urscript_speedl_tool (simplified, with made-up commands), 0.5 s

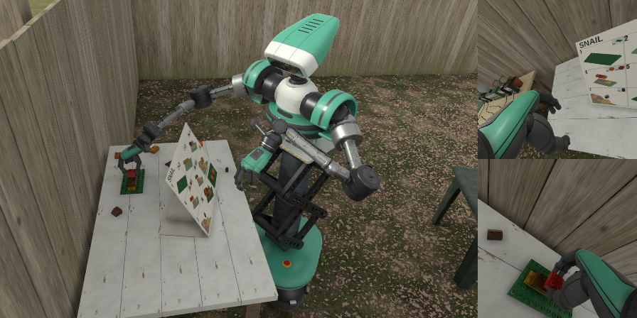R -421 928 1256, -1 100 0, -99 -1 -15, 26, tips 15 25 124, 23 66 125, 5 65 125, -10 42 57, -22 41 51. L 73 737 964, 0 100 0, 77 0 63, 53, tips 15 -13 124, 24 -81 126, 6 -81 125, -10 -40 66, -21 -39 60. Base. Camera 1001, 3 55 83, 100 -5 0

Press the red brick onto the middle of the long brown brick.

right: speedl(in_tool([0.005, -0.002, 0.012, 0.01, 0.01, -0.01]), a=5)
right: rq_move(227)
right: set_thumb([0.000, 0.000, 0.000])
right: set_index([0.000, 0.000, 0.000])
right: set_middle([0.000, 0.000, 0.000])
right: set_ring([0.000, 0.000, 0.000])
right: set_little([0.000, 0.000, 0.000])
left: speedl(in_tool([0.000, 0.000, 0.000, 0.00, 0.00, 0.00]), a=5)
left: rq_move(115)
left: set_thumb([0.000, 0.000, 0.000])
left: set_index([0.000, 0.000, 0.000])
left: set_middle([0.000, 0.000, 0.000])
left: set_ring([0.000, 0.000, 0.000])
left: set_little([0.000, 0.000, 0.000])
set_base([0.000, 0.000, 0.000])
